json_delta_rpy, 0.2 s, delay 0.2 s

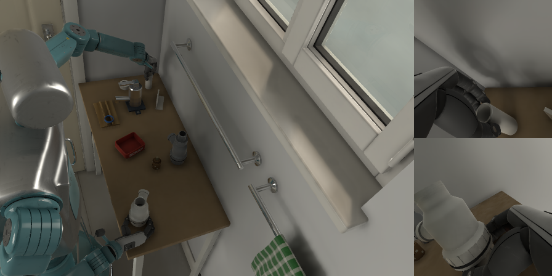R 337 -59 780, 35 88 -31, 93 -37 0, 51, tips 15 12 124, 21 78 125, 4 79 126. L 525 636 837, 0 0 -100, -64 -77 0, 29, tips 15 -23 125, 21 -69 125, 4 -65 125. Base. Camera 184 -605 1949, 34 56 -76, 93 -31 19

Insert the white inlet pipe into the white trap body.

{"right": {"grip": 0.38}, "left": {"position": {"x": -0.1, "y": -2.4, "z": 13.1}, "grip": 0.09, "thumb": {"thumb_x": 0.5, "thumb_y": -3.4, "thumb_z": -2.5}, "index": {"index_x": -0.1, "index_y": 3.0, "index_z": -1.5}, "middle": {"middle_x": -0.1, "middle_y": 2.9, "middle_z": -1.5}}}
